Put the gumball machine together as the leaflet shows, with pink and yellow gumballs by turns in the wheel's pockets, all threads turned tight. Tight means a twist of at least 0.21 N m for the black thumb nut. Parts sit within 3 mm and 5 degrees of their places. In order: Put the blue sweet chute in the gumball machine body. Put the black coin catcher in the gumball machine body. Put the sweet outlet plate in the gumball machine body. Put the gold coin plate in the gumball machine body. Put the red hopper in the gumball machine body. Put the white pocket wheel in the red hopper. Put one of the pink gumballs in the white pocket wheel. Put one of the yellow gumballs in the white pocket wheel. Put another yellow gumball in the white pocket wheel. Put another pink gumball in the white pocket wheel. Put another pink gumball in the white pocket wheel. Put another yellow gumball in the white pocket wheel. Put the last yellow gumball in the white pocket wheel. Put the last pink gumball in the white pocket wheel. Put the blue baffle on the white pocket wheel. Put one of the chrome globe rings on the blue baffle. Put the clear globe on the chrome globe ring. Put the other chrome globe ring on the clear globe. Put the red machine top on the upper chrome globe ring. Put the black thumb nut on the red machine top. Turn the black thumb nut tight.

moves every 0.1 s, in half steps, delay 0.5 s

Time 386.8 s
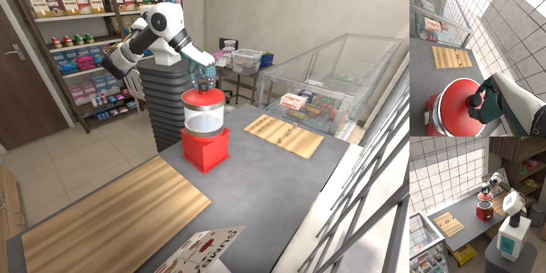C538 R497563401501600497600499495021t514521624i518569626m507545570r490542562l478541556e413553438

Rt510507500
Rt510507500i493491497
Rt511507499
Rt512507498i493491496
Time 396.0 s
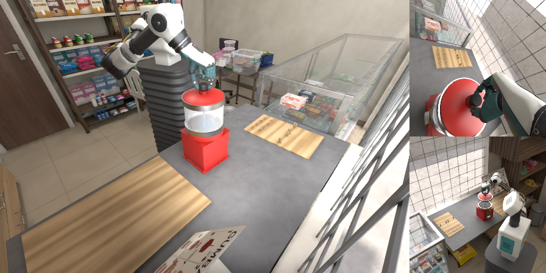C538 R497564401501600497600499495014t514525624i517565626m507545570r490542562l478541556e413553438

Rt482506500i516494500
Rt485508500i513493500
Rt494509500i505491499
Rt503511499i497490498
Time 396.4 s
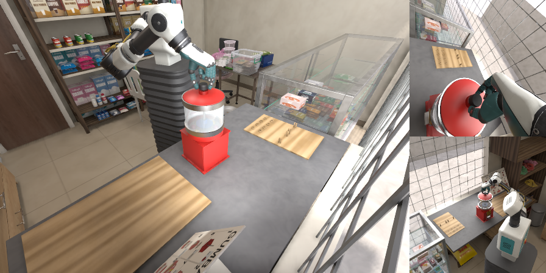C538 R497564401501600497600499495019t517522624i515568626m507545570r490542562l478541556e413553438

Rt509512499i493488497
Rt510507499
Rt510506499i494492497
Rt511506499i494492497
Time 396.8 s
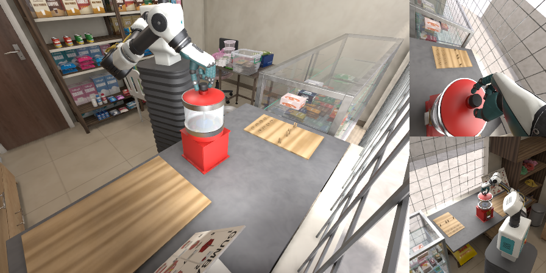C538 R497564401501600497600499495014t500525625i531564626m507545570r490542562l478541556e413553438

Rt511507499i493492497
Rt511507498i492492496
Rt512508497i492492496
Rt512509497i492491496
